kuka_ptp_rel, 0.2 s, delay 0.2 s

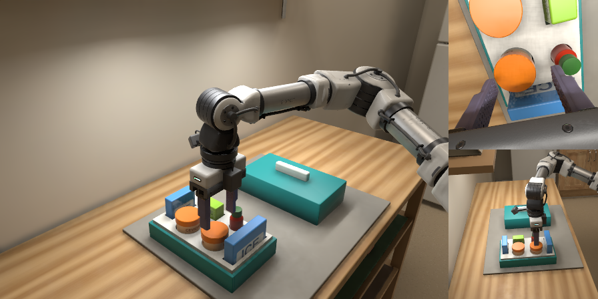R joints 31 107 -84 108 -72 90 74, 658 202 984, 0 0 -100, 7 -100 0, 66. Torso joints 602. Base. Camera 229 606 1413, 64 -63 -43, -70 -72 1

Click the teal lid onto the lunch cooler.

PTP_REL {A1 6.12, A2 -0.85, A3 1.33, A4 1.20, A5 -0.09, A6 1.26, A7 -4.59}
GRIP(48.7)
